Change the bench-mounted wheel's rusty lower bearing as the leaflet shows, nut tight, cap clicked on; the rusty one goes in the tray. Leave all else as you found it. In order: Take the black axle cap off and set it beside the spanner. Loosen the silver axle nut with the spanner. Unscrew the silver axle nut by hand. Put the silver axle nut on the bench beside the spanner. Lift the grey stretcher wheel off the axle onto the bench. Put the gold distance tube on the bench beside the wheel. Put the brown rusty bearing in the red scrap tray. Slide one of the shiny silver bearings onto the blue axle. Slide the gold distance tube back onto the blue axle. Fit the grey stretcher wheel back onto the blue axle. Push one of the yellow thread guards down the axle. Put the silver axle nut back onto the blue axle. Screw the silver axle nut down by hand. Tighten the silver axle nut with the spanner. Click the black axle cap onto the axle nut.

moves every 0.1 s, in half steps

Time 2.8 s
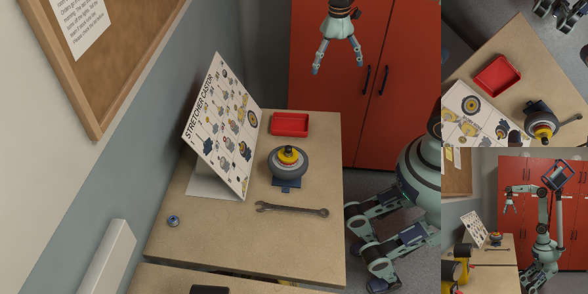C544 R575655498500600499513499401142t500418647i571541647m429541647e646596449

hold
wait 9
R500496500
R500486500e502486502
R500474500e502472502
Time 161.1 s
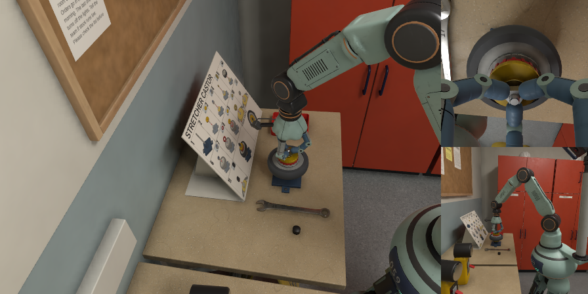C544 R532691435501600500565500576012t500486632i513507632m488507632e575571386

R502500500498606502500
R502500500500604502500
R502500500500604500500
R502500500500604500500
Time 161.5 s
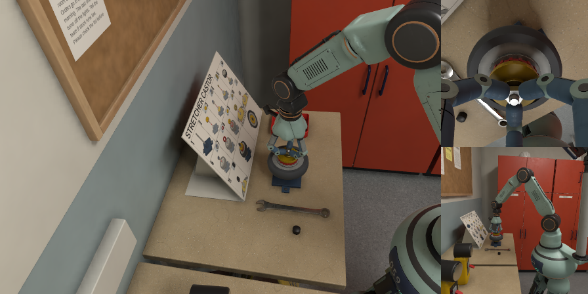C544 R532691435500600500600500506012t500486632i512506632m488507632e575571386

R502500500500602500500i492497495m509496494
R502500500500600500500t500505497i494498497m507497496
R502500500500576500500t500502499i498499499m502499499
R502500500500550500500t500499500i501500500m499500500
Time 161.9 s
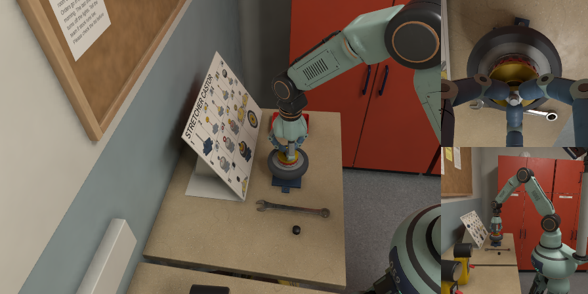C544 R532691435500600500584500445013t500485632i512506632m487507632e575571386

R502500500500526500500t500497500i503502500m497501500
R500500500500506500500t500495500i504503500m496502500
R500500500500482500500
R500500500500462500500m498501500
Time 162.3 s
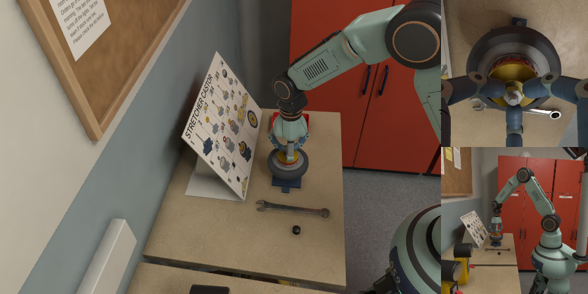C544 R532691435500600500585500447022t500480633i516509632m484509632e575571386

R500500500500434500500
R500500500500408500500i501501500
R500500500500398500500m500501500
R500500500500396500500
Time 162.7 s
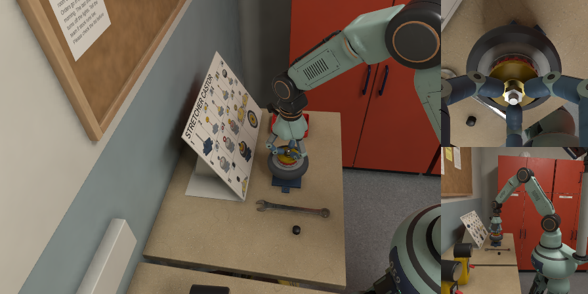C544 R532691435500600500599500513023t500480633i517510632m483510632e575571386

R500500500500398500500
R500500500500396500500m499500500
R500500500502396500500
R500500500502398500500
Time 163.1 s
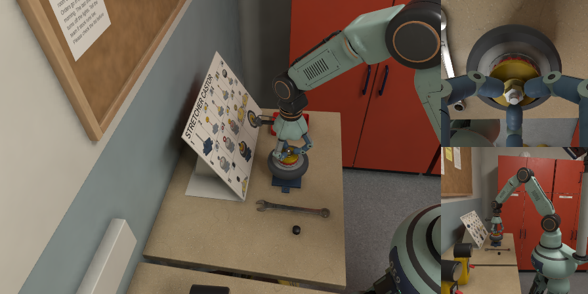C544 R532691435500600500561500579024t500480633i517510632m483510632e575571386

R500500500500396498500
R500500500500396498500
R500500500500396500500
R500500500500398500500
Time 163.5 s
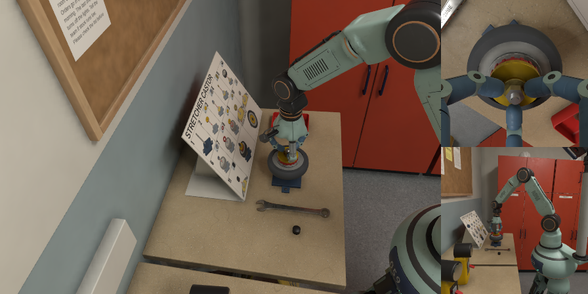C544 R532691435500600500487500599024t500480633i517510632m482510632e575571386

R500500500500396500500
R500500500500396498500
R500500500500396498500
R500500500500396500500
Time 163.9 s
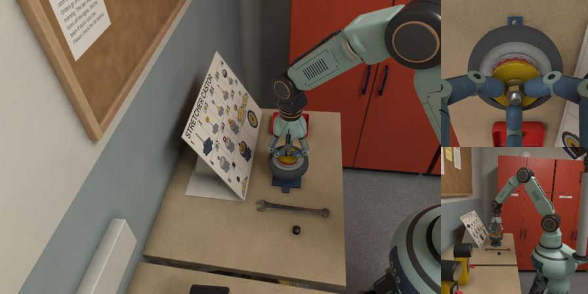C544 R532691435500600500420500560024t500480633i517510632m482510632e575571386

R500500500500396500500
R500500500502398500500
R500500500502396500500
R500500500500396498500
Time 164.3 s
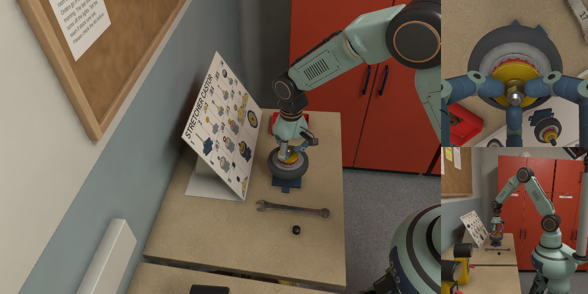C544 R532691435500600500401500485024t500480633i517510632m482510632e576571386

R500500500500398498500
R500500500500398500500
R500500500500396500500
R500500500500398500500t500505500i496498500m504498500
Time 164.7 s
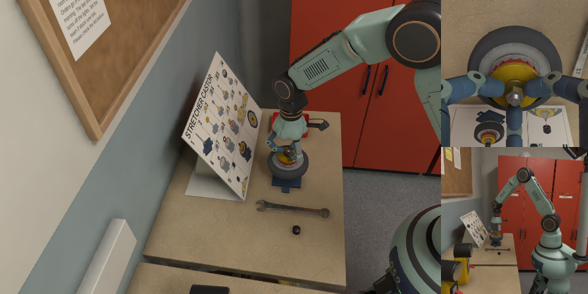C544 R532691435500600500441500419024t500480633i517510632m483510632e575571386

R500500500500396500500
R500500500502404500500t500505500i496498500m504498500
R500500500502440500500t500504500i496498500m501500500
R500500500t500501500i496498500m500501500
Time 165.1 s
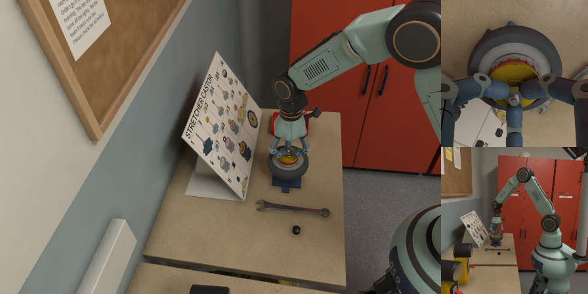C544 R532691435500600500493500400015t500485633i513508633m485508633e576571386

Rt500499500i496497500
Rt500501498i498499498m503498498
R500500500500508500500t500504497i496497496m506496496
R498500500500544500500t500505497
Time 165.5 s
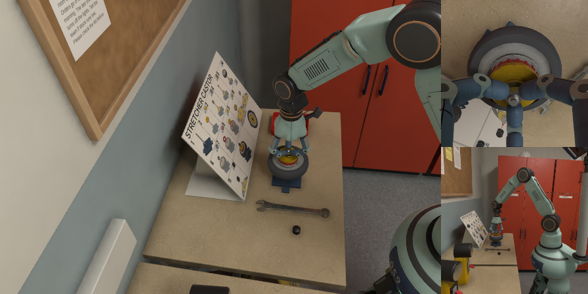C544 R532691435500600500486500401013t500485632i512507632m486508632e576571386

R500500500500582500500i495497496m506496496
R500500500500600500500t500505498i494497496
R500500500498604500500t500505497i493496495m506495496
R500500502498604502500t500506497i492496495m507495496
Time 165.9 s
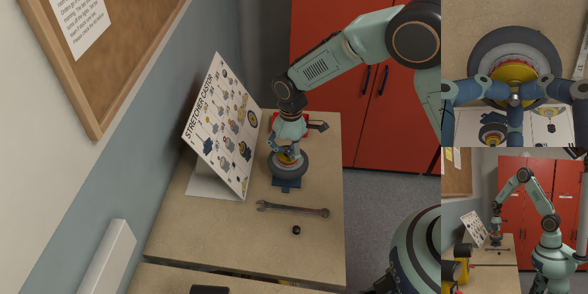C544 R532691435500600500422500437012t500486632i512507632m487508632e575571386

R500500502500602502500i492495494m507495495
R500500502500604500500
R500500502500604500500m507494495
R500500502500604500500
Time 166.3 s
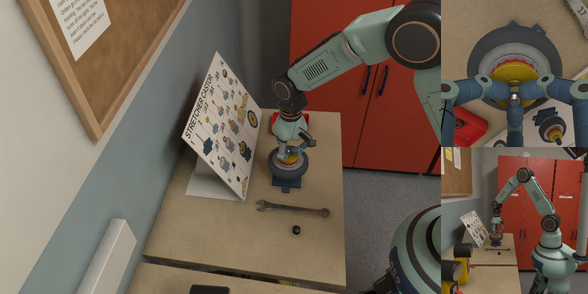C544 R532691435500600501401500511012t500486632i512507632m487508632e575571386

R500500502498604500500
R500500502498604502500
R502500502500604502500
R502500502500604500500
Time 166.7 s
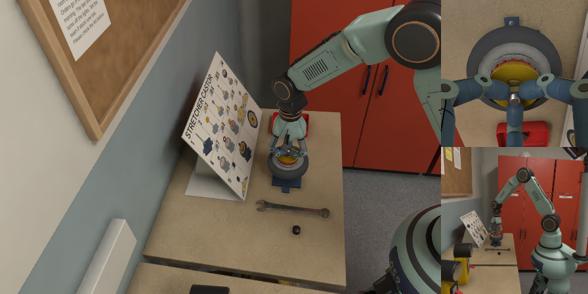C544 R532691435500600500438500579012t500486632i512507632m487508632e575571386

R502500502500604500500
R502500502500602500500
R502500502500604502500
R502500502500604502500
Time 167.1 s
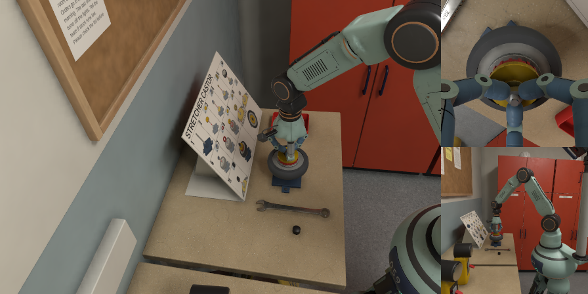C544 R532691435500600500503500600012t500486632i512506632m487508632e575572386

R502500502498604500500
R502500502498604500500
R502500500500604502500
R502500500500604502500
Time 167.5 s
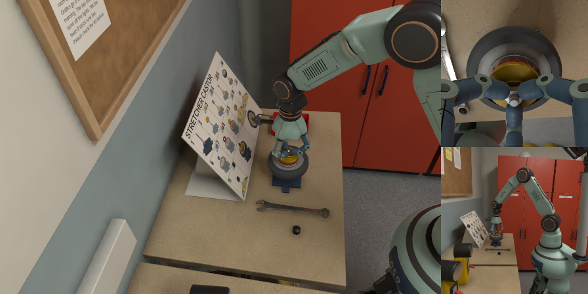C544 R532691435500600500580500561012t500486632i512506632m487507632e575572386

R502500500500602500500
R502500500500602500500
R502500500500604500500
R502500500500604500500
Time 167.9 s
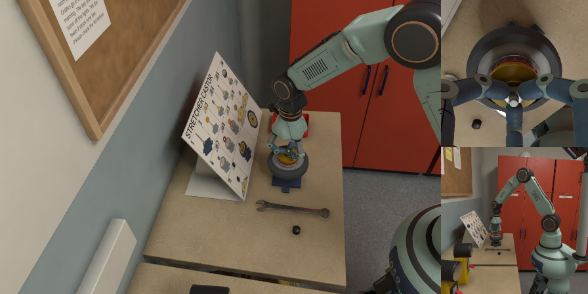C544 R532691435500600500600500496012t500486632i512506632m487507632e575572386

R502500500500598500500t500505497i494497496m505497497
R502500500500576500500t500502499i498499499m502499499
R500500500500550500500t500499500i501501500m499500500
R500500500500526500500t500497500i503502500m497501500
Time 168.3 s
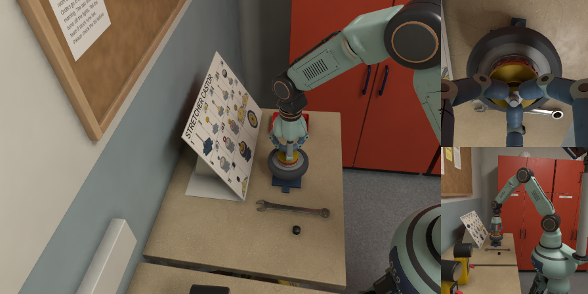C544 R532691435500600500580500440014t500485633i513507632m486508632e575572386

R500500500500504500500t500495500i504502500m496502500
R500500500500484500500
R500500500500462500500i503502500m499501500
R500500500500432500500
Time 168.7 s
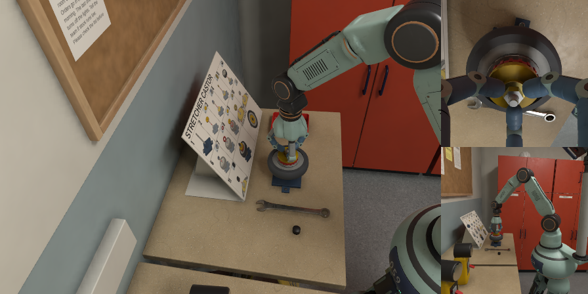C544 R532691435500600500590500457022t500480633i516509632m483510632e575572386

R500500500500406500500i501501500m500501500
R500500500500396500500
R500500500500392500500
R500500500500392500500
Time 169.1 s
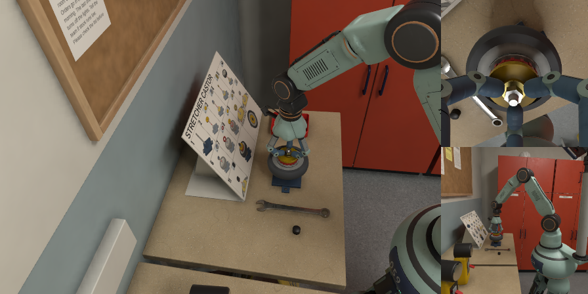C544 R532691435500600500594500534023t500480633i517509632m483510632e575572386

R500500500500392500500
R500500500502392500500
R500500500502394500500
R500500500500392498500
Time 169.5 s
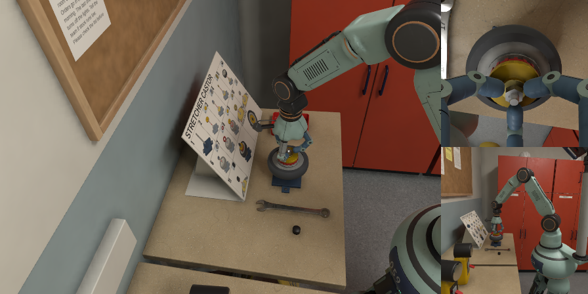C544 R532691435500600500540500592023t500480633i517509632m483510632e575571386

R500500500500392498500
R500500500500394500500
R500500500500394500500
R500500500500392500500
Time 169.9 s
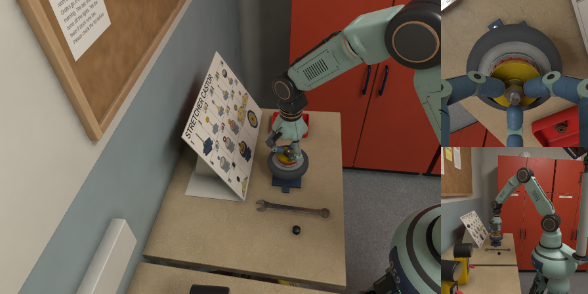C544 R532691435500600500460500592023t500480633i517509632m483510632e575572386

R500500500500392498500
R500500500500392498500
R500500500500392500500
R500500500500394500500
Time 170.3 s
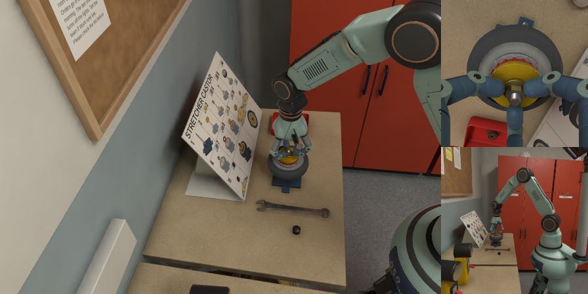C544 R532691435500600500409500542023t500480633i517509632m483510632e575572386

R500500500502394500500t500505500i496498500m504497500
R500500500502392500500
R500500500500400498500t500505500
R500500500500438498500t500504500i500501500m504497500
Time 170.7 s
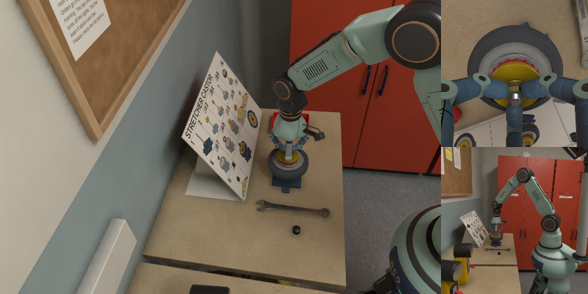C544 R532691435500600500408500460015t500485633i514508632m486508633e575572386

Rt500504500i501501500m499500500
Rt500500499i499499499m501499499
Rt500502498i495497498m504498497
R500500500500508500500t500502497i493496497m507497496
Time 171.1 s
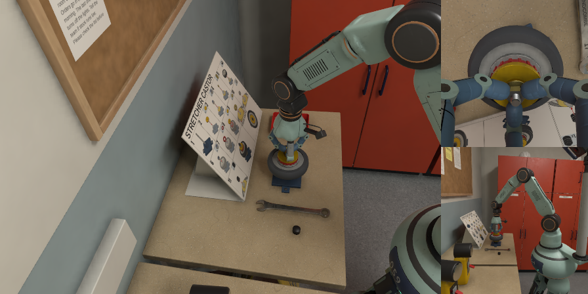C544 R532691435500600500410500457015t500486632i514508632m486508633e575572386

R500500500500544500500t500506496i491495494m510495493
R500500500500582502500t500509494i487493491m514492490
R500500500500600502500t500511492i484491487m516491487
R500500500500604500500t500513491i482490485m518490485
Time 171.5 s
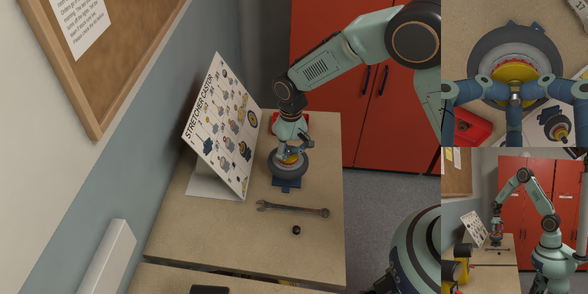C544 R532691435500600500402500517012t500487631i512507632m487507632e575572386

R500498500500604500500t500514490i481489483m520489483
R500498500500604502500t500515489i479488481m522488481
R500498502500604502500t500515488
R500500502498604502500
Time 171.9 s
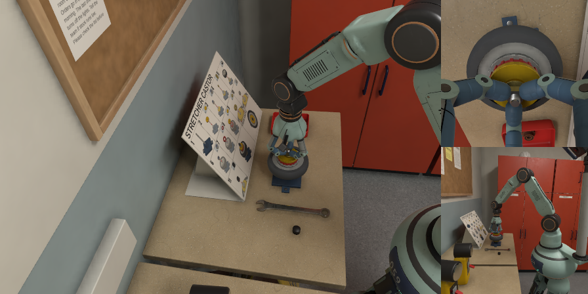C544 R532691435500600500444500583011t500487632i512507632m487506632e575572386

R500500502498602502500
R500500502500602500500
R502500502500604500500
R502500502500604500500
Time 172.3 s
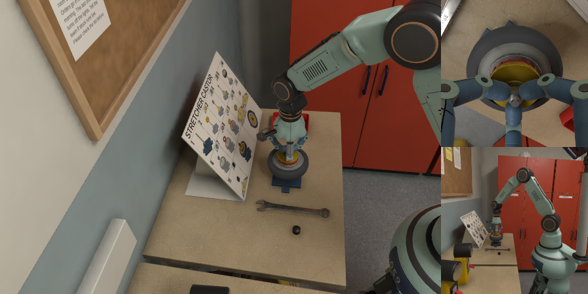C544 R532691435500600500519500598011t500487632i512507632m487506632e575572386

R502500502500606500500
R502500502500600502500
R502500502500574502500
R502500502500550500500
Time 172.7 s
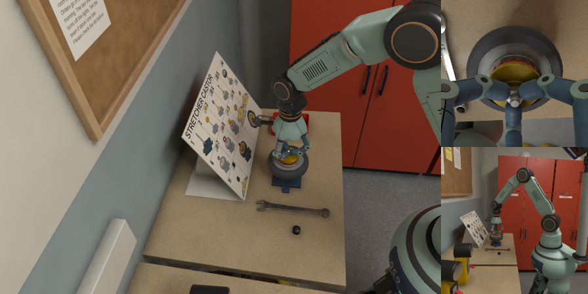C544 R532691435500600500574500567011t500487632i512507632m487506632e575572386

R502500502500540500500
R502498502500538500500
R502498502500538502500
R502500502500538502500
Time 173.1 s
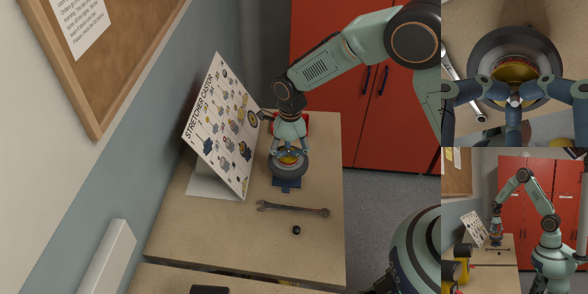C544 R532691435500600500591500542011t500487632i512507632m487506632e575572386

R502500502500538500500
R502498502500538500500
R502498502500538500500
R502500502500536500500
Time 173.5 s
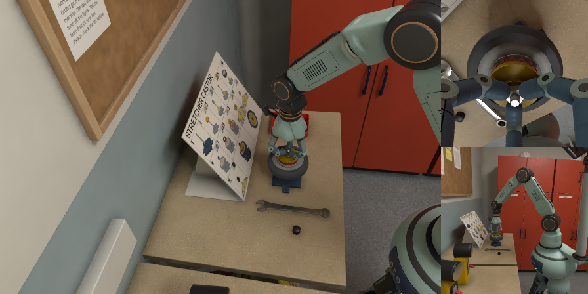C544 R532691435500600500599500515012t500486632i513506632m488507632e575572386

R500500500500494500500
Ri477489479
hold
hold
hold
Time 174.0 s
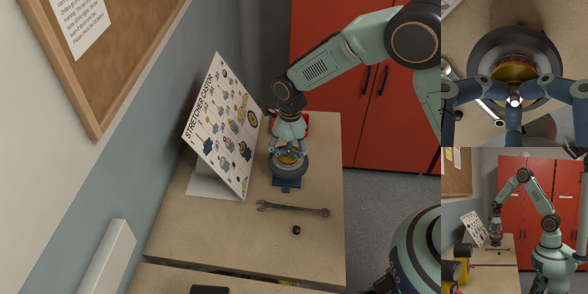C544 R532691435500600500598500521012t500486632i513507632m488506632e575572386

Rt500512491i483491486m517491486
Rt500504497i494496496m507497496
Rt500499500i501500500m499500500
Rt500497500i503502500m497502500
Rt500495500i504503500m496503500
Rt500492500i506504500m494504500
Rt500494500
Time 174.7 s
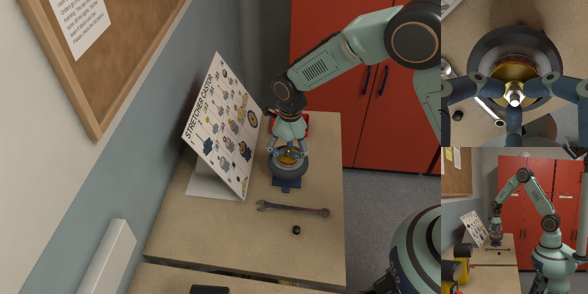C544 R532691435500600500598500521021t500481632i516509632m484509632e575572386

Ri503502500m497502500
R500498500t500496500i504503500m496503500
R500482500t500492500i507504500m493505500
R500464500
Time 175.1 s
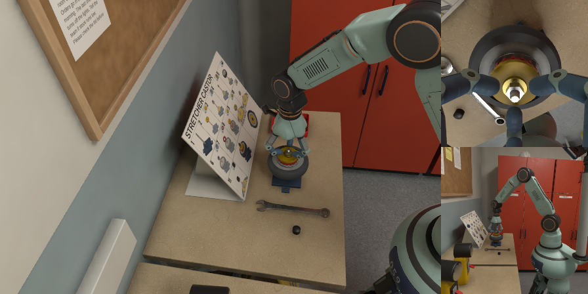C544 R532689435500600500598500521037t500473632i523513632m477513632e576571386

R502458500
R500462500
R500480500
R500494500
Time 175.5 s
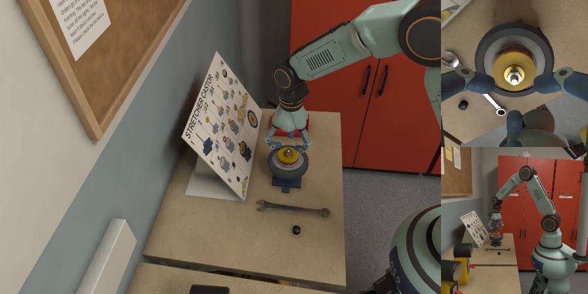C544 R532682435500600500598500521044t500470632i526515632m474515633e579569383

hold
hold
R508496487500482500500t500499500i501501500m499500500
R517492469500462500500
R526488449500440500500
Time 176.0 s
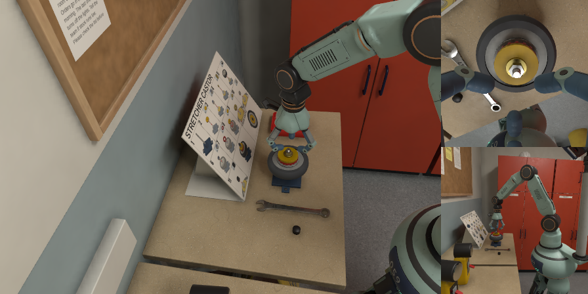C544 R534681432500600500594500534045t500469632i527515632m474515633e580567380

R535484433500422500500
R538482427500414500500
R540484424500408498500
R539490429500408498500
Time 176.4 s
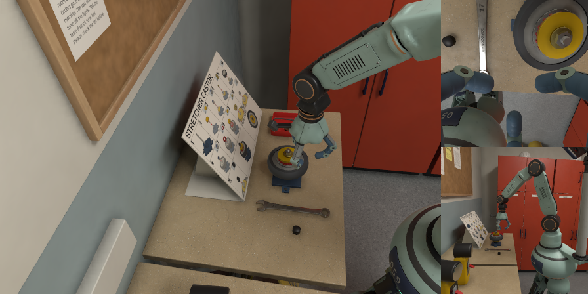C544 R542678416500600501555500584046t500469632i527516632m473515633e590561368

R535496433500410498500
R531506442500410498500
R526518451498408498500
R520532462498410498500
